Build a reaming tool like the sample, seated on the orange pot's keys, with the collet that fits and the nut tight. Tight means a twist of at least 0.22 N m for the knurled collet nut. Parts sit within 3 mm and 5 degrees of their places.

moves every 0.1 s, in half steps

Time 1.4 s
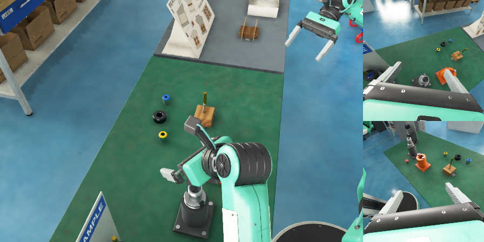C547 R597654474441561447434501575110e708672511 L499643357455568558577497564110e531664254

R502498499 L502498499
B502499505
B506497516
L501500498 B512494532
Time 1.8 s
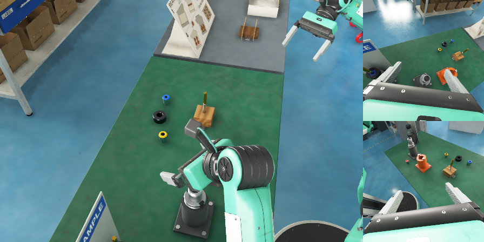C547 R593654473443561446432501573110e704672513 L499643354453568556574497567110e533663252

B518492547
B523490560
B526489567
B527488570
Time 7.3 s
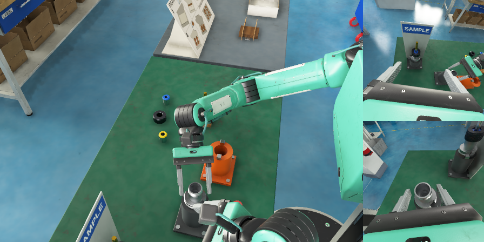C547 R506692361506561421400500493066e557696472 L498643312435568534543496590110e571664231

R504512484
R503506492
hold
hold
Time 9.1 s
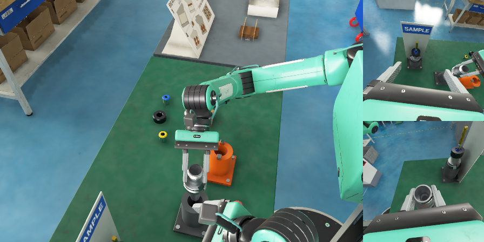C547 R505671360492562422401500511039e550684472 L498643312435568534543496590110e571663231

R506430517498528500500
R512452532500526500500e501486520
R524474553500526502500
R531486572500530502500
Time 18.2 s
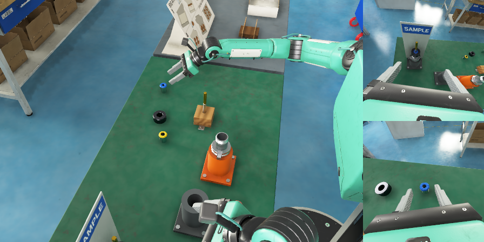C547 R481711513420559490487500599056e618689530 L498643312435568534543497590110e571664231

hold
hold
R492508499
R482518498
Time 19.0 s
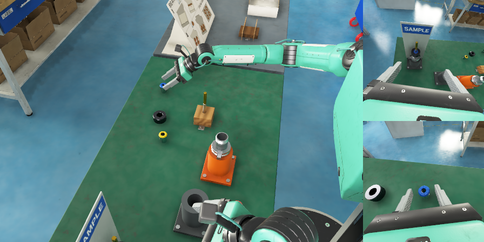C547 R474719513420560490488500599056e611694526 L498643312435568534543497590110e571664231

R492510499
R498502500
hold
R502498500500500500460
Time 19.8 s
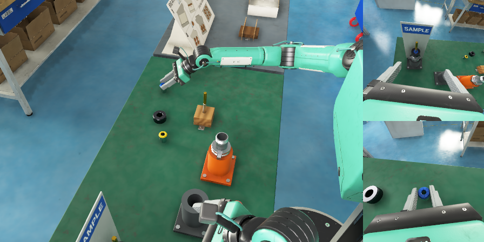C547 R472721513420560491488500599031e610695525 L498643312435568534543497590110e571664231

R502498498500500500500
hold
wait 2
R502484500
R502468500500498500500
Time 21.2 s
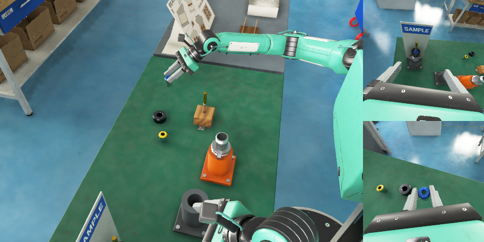C547 R481698495425560473466500594031e612686530 L498643312435568534543497590110e571664231

R548458407498474500500
R548456405498474502500
R548456407500476502500
R548456407500476500500
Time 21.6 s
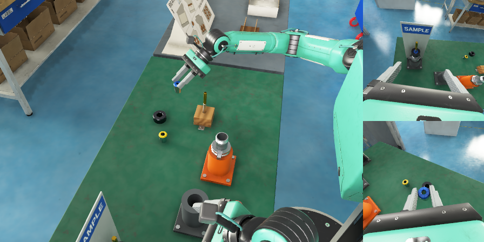C547 R491690476431560460450500587031e613684531 L498643312435568534543497590110e571664231

R548454407500474500500
R548456407498476500500
R548456405498476500500
R548456405500474500500
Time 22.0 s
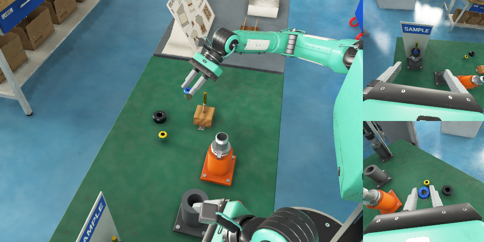C547 R501681456439560448435500576031e609683531 L498643312435568534543497590110e571664231

R548456409500474500500
R550456409498476500500
R550458408498476500500
R550460408500476502500
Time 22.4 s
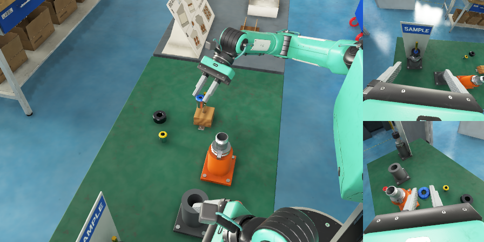C547 R512672437449560438423500564031e601683528 L498643312435568534543497590110e571664231

R550466408500476502500
R552474406498476500500
R552486408498476500500
R547496417500478500500
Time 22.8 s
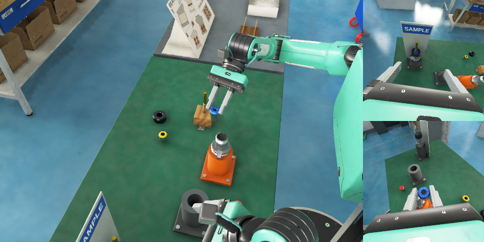C547 R522669417460560430413500549031e590684522 L498643312435568534543496590110e571664231

R536508436500482500500
R526514455498488500500
R517522476498494500500
R509524491
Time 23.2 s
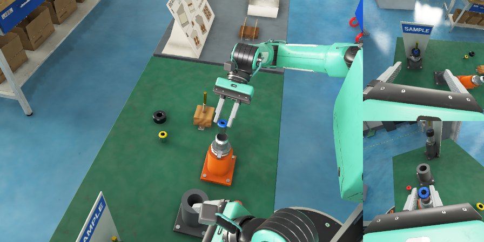C547 R527672408466560427410500543031e586687517 L498643312435568534543496590110e571664231

R504516500500498500500
hold
hold
R504498500
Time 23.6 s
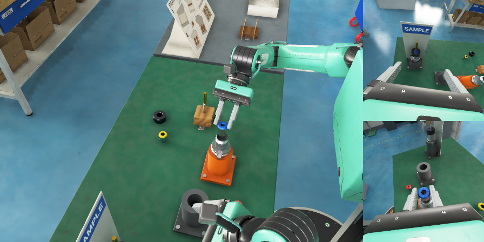C547 R527674408467560427409500542031e587688517 L498643312435568534543496590110e571664231

R504500500
R504512500
R504526500
R506538501
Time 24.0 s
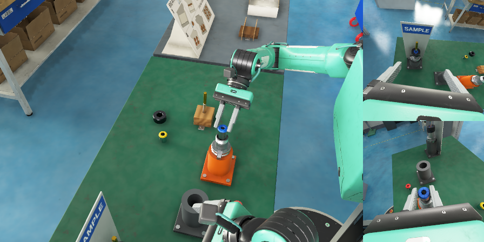C547 R527678408467560427409500542031e588690517 L498643312435568534543496590110e571664231

R504540500
R504534502
R504522502500500500519
R502510502
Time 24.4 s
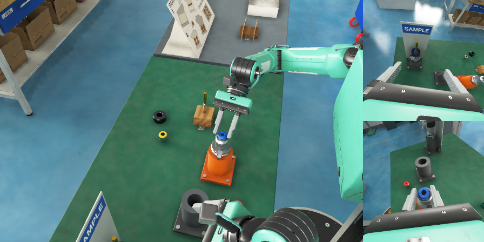C547 R527685408467560427409500542046e592693517 L498643312435568534543496590110e571664231

hold
R502500500
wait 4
R504498502
hold
R504500502
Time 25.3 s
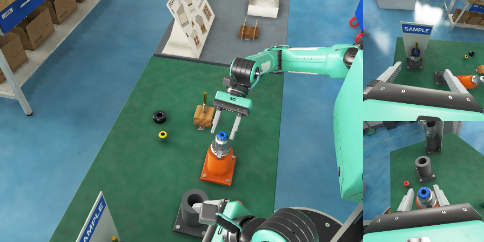C547 R527685408467560427409500542050e593694517 L498643312435568534543496590110e571664231

hold
hold
hold
R507488511
R511476524
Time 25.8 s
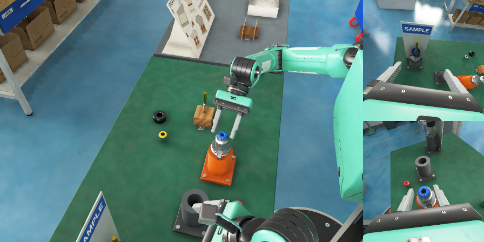C547 R528684410466560427409500542050e593693518 L498643312435568534543496590110e571664231

R519462541
R520456553500502498500
R507466555504504497500
R489486553509506493500
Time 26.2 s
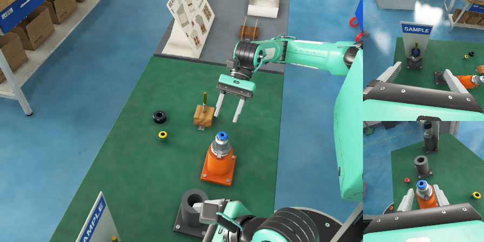C547 R530677420466562429410501544050e598687524 L498643312435568534543496590110e571664231

R465514552516508488500
R447534556520510484526
R434548560525514481500
R429552564527516479500
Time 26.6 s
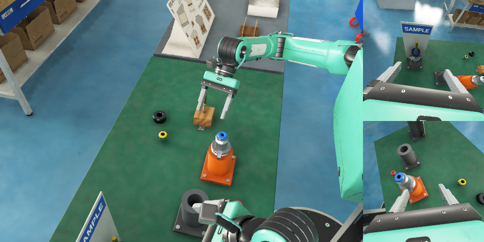C547 R517684432469576442415505552076e594683525 L498643312435568534543496590110e571664231

R427554565527516479500
R427554567529516479500
R427554567529516477500
R427550565529516479500
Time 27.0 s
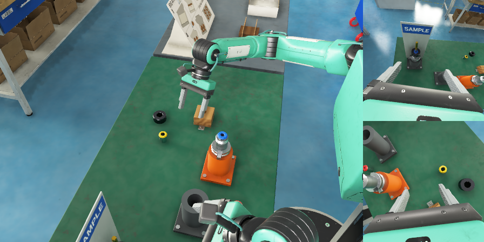C547 R501696446478590462422507562076e585679521 L498643312435568534543497590110e571664231

R427550565529516479500
R429550566529516479500
R429550566527516479500
R429550566527516481500
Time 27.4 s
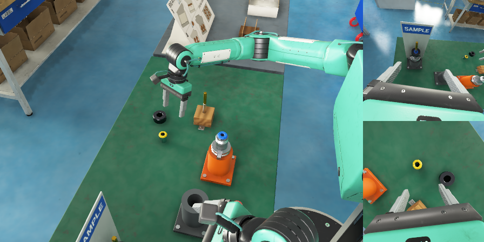C547 R485707459489598482430505572076e573675514 L498643312435568534543497590110e571664231

R434546562527516481500
R443540555524514483500
R459528541520510488500
R475516525513506496500
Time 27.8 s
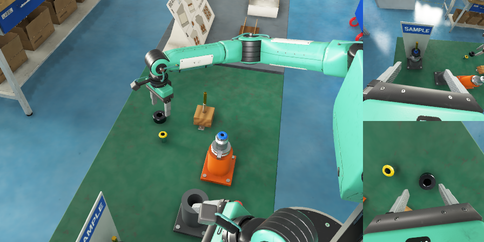C547 R474715469500600498437501578076e562671504 L498643312435568534543496590110e571664231

R490508513506502499500
hold
hold
hold
R500512500
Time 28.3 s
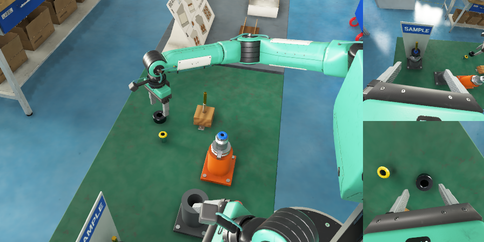C547 R473715470500600500438500578076e561670502 L498643312435568534543496590110e571664231

R498528502
R498544502
R498550502
R502544502
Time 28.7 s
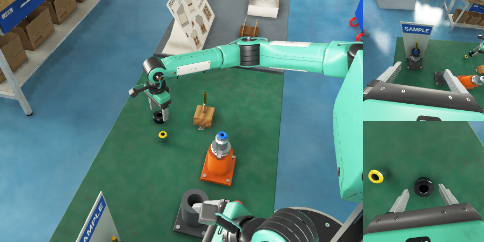C547 R472724470500600500438500578076e561673501 L498643312435568534543496590110e571664231

R502532500
R502518500
hold
hold
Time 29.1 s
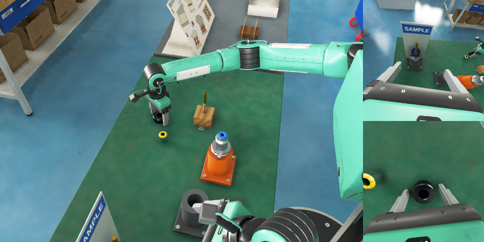C547 R472729470500600500438500578076e561675500 L498643312435568534543496590110e571664231

R504496502500500500464
R504498502
hold
hold
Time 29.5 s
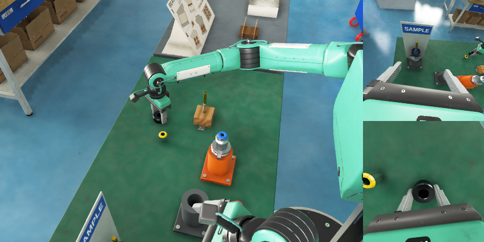C547 R472728470500600500438500578052e561675500 L498643312435568534543496590110e571664231

hold
hold
R502484500
R502466500500496500500
R502440500500478502500
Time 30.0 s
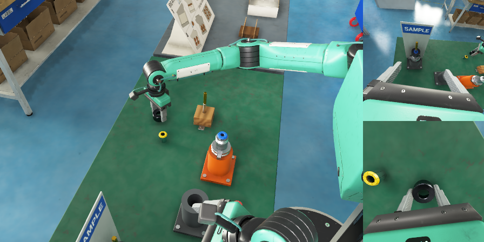C547 R472724470500600500435500576052e561674501 L498643312435568534543496590110e571664231

R506424497500456500500
R516424486500444500500
R528434471500438500500
R544440453500430500500
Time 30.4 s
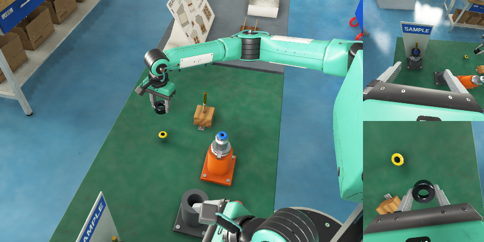C547 R476710466499600500410499543052e561667504 L498643312435568534543496590110e571664231

R556438440500422500500
R563438433498416498500
R565436430498414498500
R565436430500414498500e495454507
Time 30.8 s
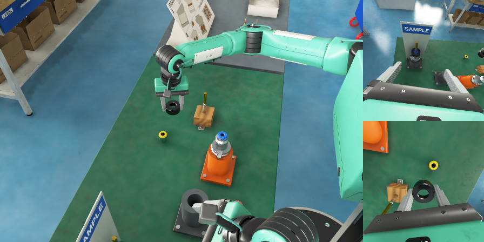C547 R489697452499600500401499483052e562662507 L498643312435568534543496590110e571664231

R565436430500414500500e495434509
R565434430498414500500e492434503
R565434430498414498500e488430497
R565436430500414498500e485442488
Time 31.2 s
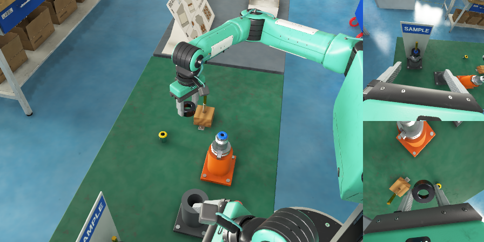C547 R503684437499600501431500428052e561649508 L498643312435568534543496590110e571664231

R566436428500414498500e484444484
R568446424498412500500e484444480
R572458422498410500500e479458471
R572478424500414498500e476488469
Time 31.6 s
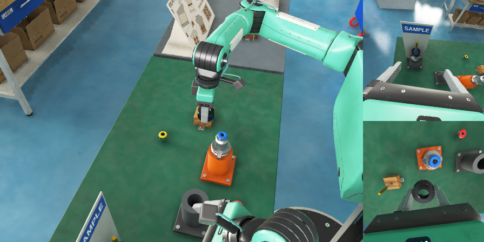C547 R517675421499600501488500401052e558638504 L498643312435568534543496590110e571664231

R566492428500422498500e472496462
R554506440498440500500e478506469
R539512459498458500500
R523520481498476500500
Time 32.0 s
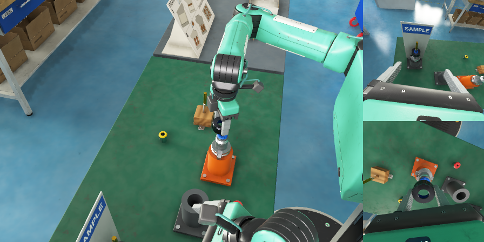C547 R527677410500600500528500404052e553638498 L498643312435568534543496590110e571664231

R513526492500490500500
R506518499500498500500
hold
hold
hold
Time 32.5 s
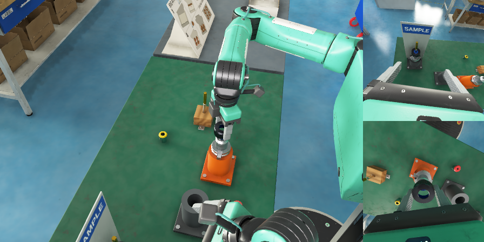C547 R528680409500600500530500405052e553641498 L498643312435568534543496590110e571664231

R503508504
R505520507
R505524505
R504520502
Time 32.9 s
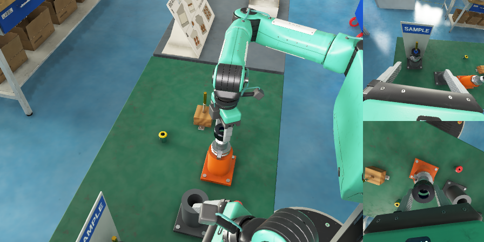C547 R528684410500600500530500405052e553643499 L498643312435568534543496590110e571664231

R504516500
R502514500
hold
hold
